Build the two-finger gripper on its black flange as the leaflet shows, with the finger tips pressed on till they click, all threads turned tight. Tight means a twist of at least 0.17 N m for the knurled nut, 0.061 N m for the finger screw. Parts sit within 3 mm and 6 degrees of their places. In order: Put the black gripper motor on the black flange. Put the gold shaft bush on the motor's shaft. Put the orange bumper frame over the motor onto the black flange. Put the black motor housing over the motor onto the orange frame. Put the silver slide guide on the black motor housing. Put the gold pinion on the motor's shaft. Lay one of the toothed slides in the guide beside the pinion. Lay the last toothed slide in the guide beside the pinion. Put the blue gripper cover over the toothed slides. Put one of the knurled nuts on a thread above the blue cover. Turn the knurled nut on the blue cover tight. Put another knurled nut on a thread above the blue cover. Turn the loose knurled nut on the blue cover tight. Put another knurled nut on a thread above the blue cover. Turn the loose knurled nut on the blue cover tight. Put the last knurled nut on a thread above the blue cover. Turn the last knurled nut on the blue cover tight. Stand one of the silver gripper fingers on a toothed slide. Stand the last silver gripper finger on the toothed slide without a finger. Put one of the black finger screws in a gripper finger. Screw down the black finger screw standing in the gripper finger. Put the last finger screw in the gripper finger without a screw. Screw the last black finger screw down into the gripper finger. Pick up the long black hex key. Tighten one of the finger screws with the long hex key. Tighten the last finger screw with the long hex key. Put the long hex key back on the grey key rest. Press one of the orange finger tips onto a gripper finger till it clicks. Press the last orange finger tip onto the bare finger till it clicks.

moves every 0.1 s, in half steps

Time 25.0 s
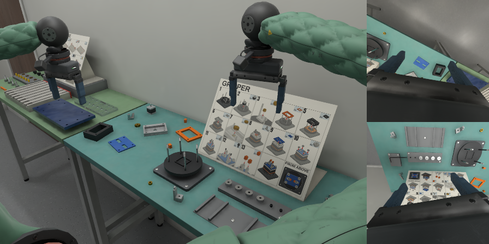C527 R542586424500600500413500549110e600550313 L402592471500600500413500549110e280557443

R500498496 L502496496500500500460
R502498488500506500500 L504500505500500500460
R508498473500514500500 L509504516501502498460
R514500453500526500500 L517510532503504499460
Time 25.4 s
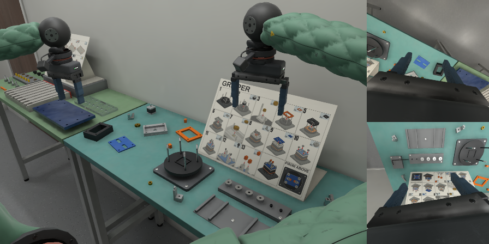C527 R543586422500600500415500553110e601550311 L403593473500600500413500549078e281557444

R520502435502540501500 L524518548504504497477
R525504413502552501500 L534526567505504496500
R530504396500562500500e514510405 L540532581505506496500e550498534
R533502386500568500500e510512396 L545538593505508496500
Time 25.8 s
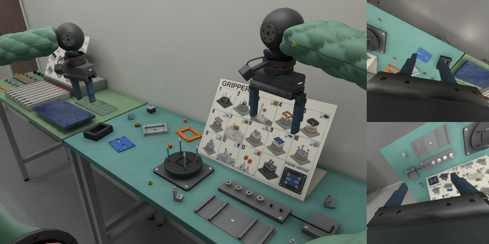C527 R548587404500600500441500581110e604552292 L409599488503600502415501553055e288558449

R533502386499570502500e506520394 L548538600507508495500
R531504398499564502500e502520401 L549540602507508495500
R525504413500552500500 L548542604507508495500
R519502433498540499500 L548544607508508493500
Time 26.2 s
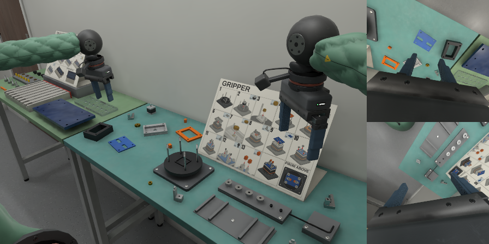C527 R555589381500600501488499599110e605556269 L421609513507600506419502558055e300559457

R512500454497528501500 L548542604508508493500
R507498472499518502500 L547544606507508495500e579514539
L546542603507508495500e581510535
L548540604508508493500
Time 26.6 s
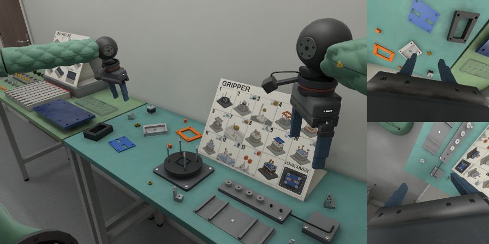C527 R557589376499600500499500600110e604558261 L431619536511599510423502563055e314562464

L546538603508508493500
L547540606509508496500e596524533
L546540603509508496500e602526531
L549538602509508496500e612532530
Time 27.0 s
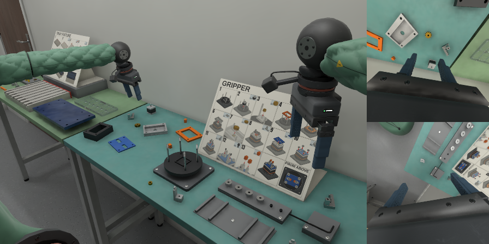C527 R557589376500600500499500600110e604558261 L441629559515598513427502568055e331566470

L548540604507508495500e619536525
L544542598507508495500
L539538587509506496500
L530534567509504496500
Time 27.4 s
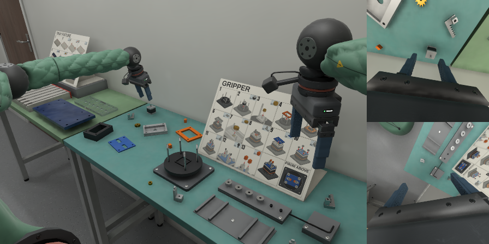C527 R557589377499600500499500600110e604558261 L451638579519597517431501572055e353573475

L522526551506504497500
L513518535
L508512518
L501508507503500499500
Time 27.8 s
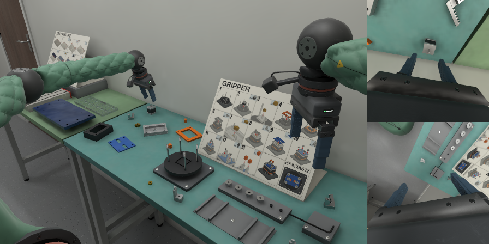C527 R557589376499600500499500600110e604558261 L453643586520596518432500573055e363578475

hold
L496498498
hold
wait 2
R496496498
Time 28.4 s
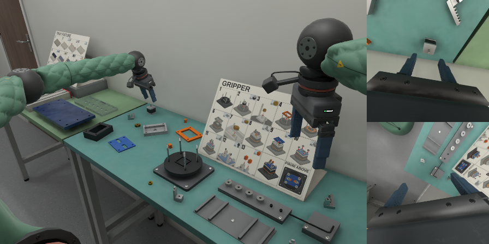C527 R557589376499600500499500600110e604558261 L454643586520596519432500573055e364578475

R495494497 L495494497
hold
L495494497
R496496500
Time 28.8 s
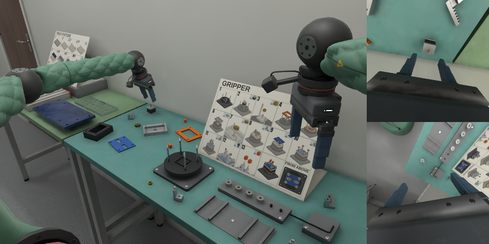C527 R557588376499600500499500600110e604558261 L453642586520596519432500573055e363578475

hold
hold
L497512496
L497528496e532522500
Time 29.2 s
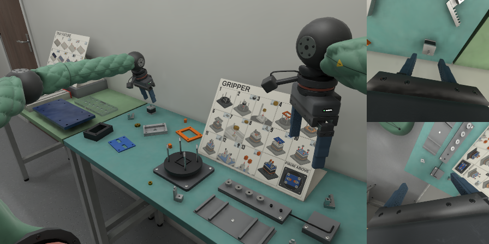C527 R557588376499600500499500600110e604558261 L453645585520596519432500573055e363579475

L497536496e534524500
Re502498513 L498534499e535526499
L496532498e531526497
L497532496
